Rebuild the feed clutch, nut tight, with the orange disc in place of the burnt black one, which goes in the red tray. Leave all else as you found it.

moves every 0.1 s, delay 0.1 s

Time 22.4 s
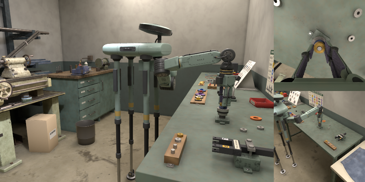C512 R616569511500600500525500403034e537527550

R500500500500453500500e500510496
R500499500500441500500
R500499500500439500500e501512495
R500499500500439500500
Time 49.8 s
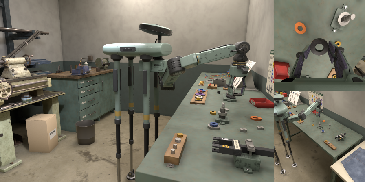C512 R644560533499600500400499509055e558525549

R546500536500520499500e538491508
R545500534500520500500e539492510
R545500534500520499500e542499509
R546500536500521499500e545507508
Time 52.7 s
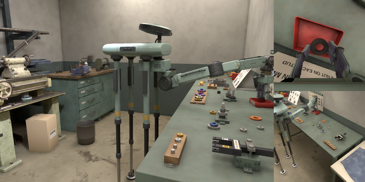C512 R719582592500600500493500600055e631535585

R500518500500500500512
R500506500
hold
hold
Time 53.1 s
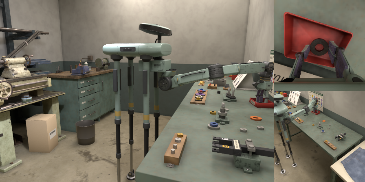C512 R719590592500600500493500600063e630538582

hold
hold
R500482500500500500506
R499463499500498500500
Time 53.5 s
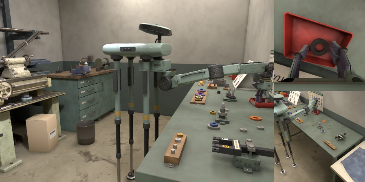C512 R719588592500600500493500600068e630537583

R496449495500488500500
R491447487500477500500e496478508
R482456475500472500500e487479494
R473465463500471500500e478482480
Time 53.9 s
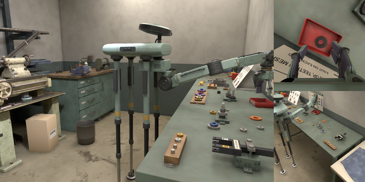C512 R717570589500600500471500596073e630531586

R468480456500471501500e472489472
R466489452500470501500e468493468
R465496452500470501500e467497468
R465499452501471500500e467500469
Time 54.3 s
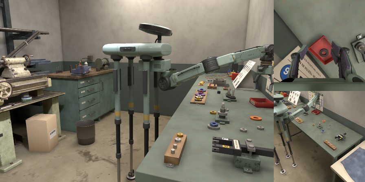C512 R704562571500600499435500576073e619525575

R464501451501471500500e467502471
R464501452500471501500e469503475
R465500453500471501500e471503479
R466500453500471500500e472503481
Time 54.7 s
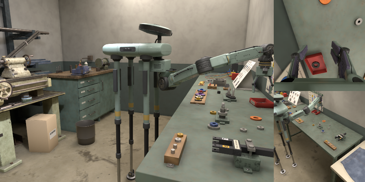C512 R687562548500600500407500538073e602526561

R466502453500471500500e473505483
R466506453500471500500e475507484
R467515454500471501500e475511484
R469524458500471501500e476515484
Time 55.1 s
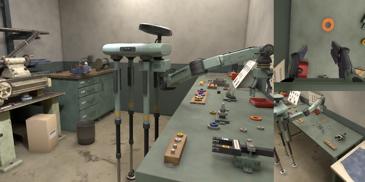C512 R675564531500600500400500502073e593528555

R476535467499470500500e476518484
R483542476500471500500
R491535488500473500500
R496523496500476500500
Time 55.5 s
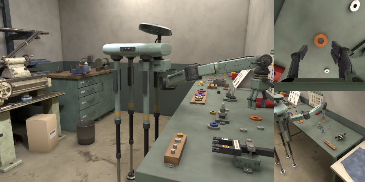C512 R666578518500600500408500462073e584535549

R500511500499483500500
R500505500500491500500
R500502499500496500500
hold
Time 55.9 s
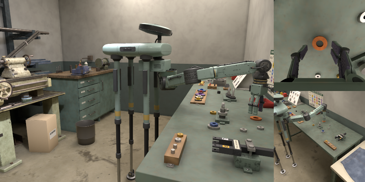C512 R666583518500600500418500443073e582540547

R500500500
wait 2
R500509500
R500518499e497505498
R500522499
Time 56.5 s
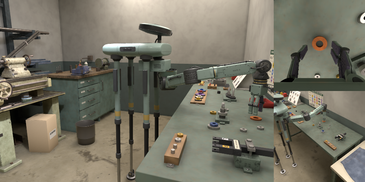C512 R666585517500600500418500443073e582541546

R500517500
R499509500
R500503500
hold
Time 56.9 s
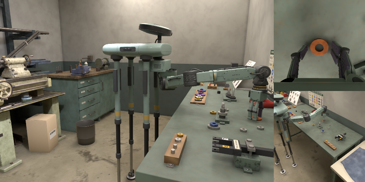C512 R665591517500600500418500443073e581543546

R500500500500500500473
R500500500
hold
hold
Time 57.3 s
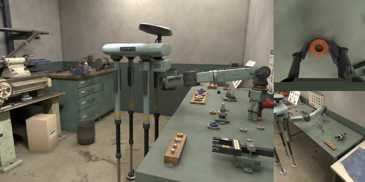C512 R665591517500600500418500443065e581543546

hold
hold
hold
hold
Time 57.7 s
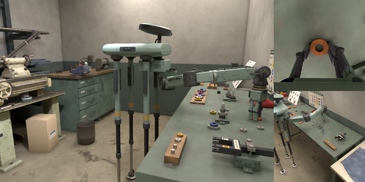C512 R666591517500600500418500443056e581543546

hold
hold
R500493500
R500484500
R498469500
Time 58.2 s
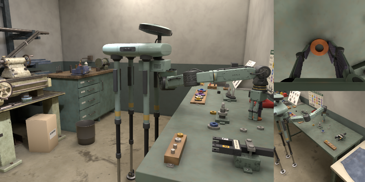C512 R666590517500600500418500443055e581543546

R494457499e502480506
R487452498e495474507
R478453497
R467461496500499500500
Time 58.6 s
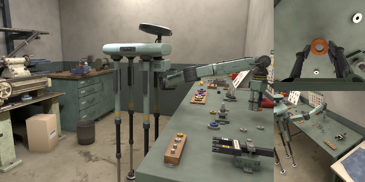C512 R663575517500600500418500443055e581535548

R459470495
R452482494e459491497
R449490493e454493499
R447496493e451497500
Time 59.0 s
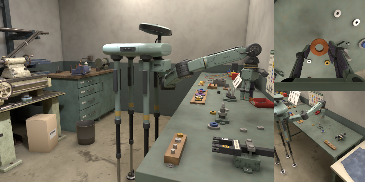C512 R647562515501600499419500442055e568530547

R448499494501499501500e455501501
R450501494e458503502
R454502494e461503504
R466503496
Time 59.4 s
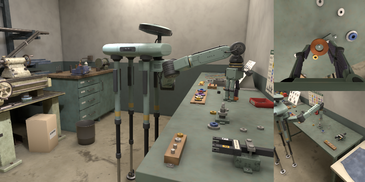C512 R626561512500600500419500441055e548529548

R482505498
R493505499
R497503499
R498501499
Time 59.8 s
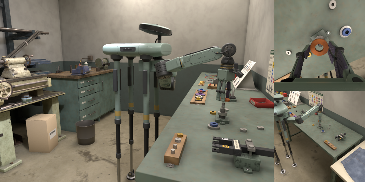C512 R616563511500600500419500441055e540531548

hold
hold
hold
hold
R500503500
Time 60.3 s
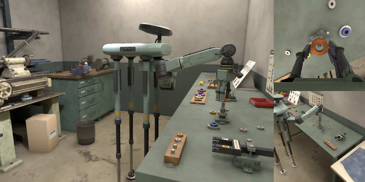C512 R616563511500600500419500441055e539531548

R500508500
R500518500
R500525500e493511498
R500525500e494510498
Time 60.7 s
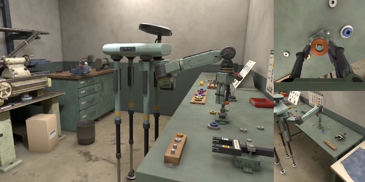C512 R616568511499600500419500441055e539533548

R500518500500499500500e495508499
R500514500e496507499
R500512500
R500511500
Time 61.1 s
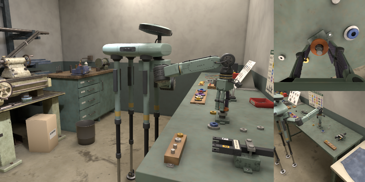C512 R616576511500600500420500441055e536537547

R500509500
R500506500
hold
hold
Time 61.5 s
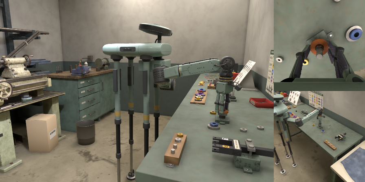C512 R616579511500600500420500441055e536539547

R500501500500500500516
hold
hold
hold
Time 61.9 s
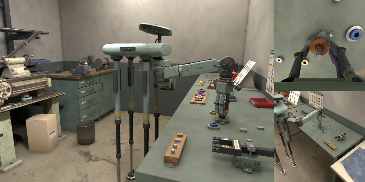C512 R616579511500600500420500441070e536539547

hold
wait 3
R500494500
R500486500500500500503
R500474500e505486503
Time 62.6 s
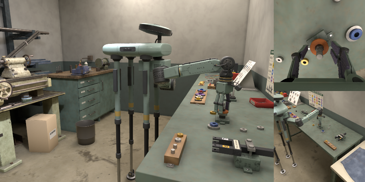C512 R616578511500600500420500441071e536538547

R499466498e506481505
R493466491500502500500
R485474482500504500500
R476485470500505500500
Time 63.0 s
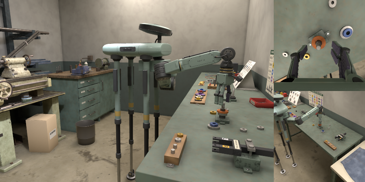C512 R615566509500600500419500441074e538532548

R469495462500505500500e497499501
R465507458500505500500e495503500
R467516460499505500500e495508498
R475529469499505500500e493515496
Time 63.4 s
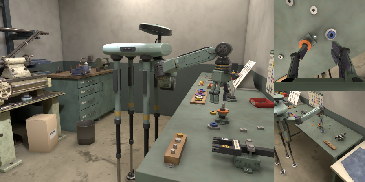C512 R603563495500600501415500447074e537532549

R483537479499505500500e491517496
R491534489499505501500
R497521496499504501500
R500511500500503500500
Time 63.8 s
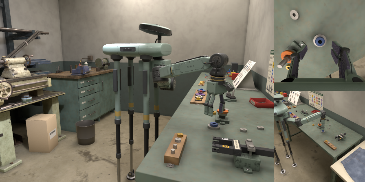C512 R595575485500600500411500453074e534538547

R500505500
hold
hold
hold
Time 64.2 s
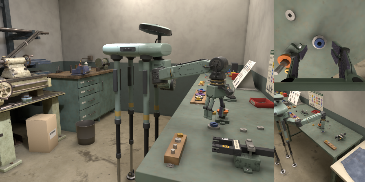C512 R595578485500600500410500456074e534540547

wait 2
R500514500
R500528500
R500533500
R500526500e494509500
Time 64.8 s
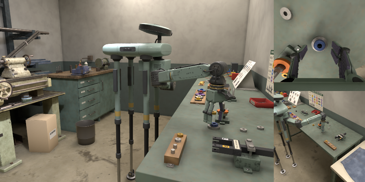C512 R595586485500600500410500456074e533543546

R500514500e497504500
hold
hold
R500500500500500500473
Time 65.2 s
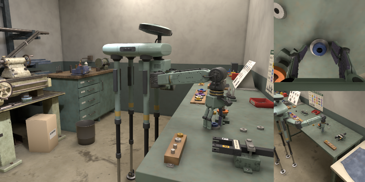C512 R595591485500600500410500456074e531546546

hold
hold
hold
hold
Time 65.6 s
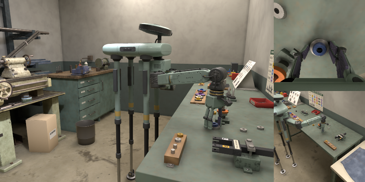C512 R595591485500600500410500456059e531546546

hold
hold
hold
hold
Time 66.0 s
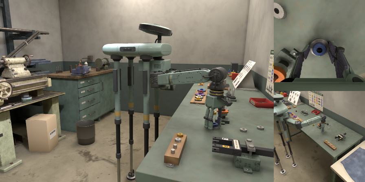C512 R595591485500600500410500456057e531546546

hold
R500493500
R500485500
R501472501
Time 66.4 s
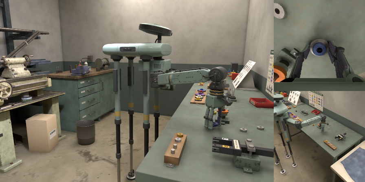C512 R595589485500600500410500456057e531546546

R502463502e507481503
R504457505e509476504
R506457508e510477504
R510459513e509480504
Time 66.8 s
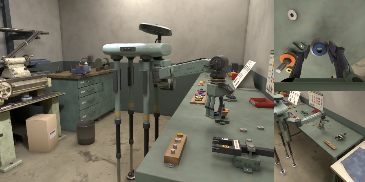C512 R597572487500600500410500456057e535537548

R515464518e509482504
R520474525e506486504
R525483530e504490504
R526492533e503494502
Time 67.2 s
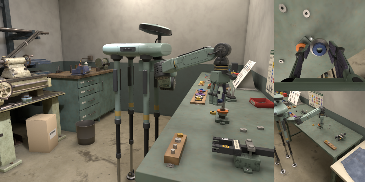C512 R604561496500600500410500456057e538530549

R526497532e503496501
R523500528e503498500
R519502524e504499499
R513504516
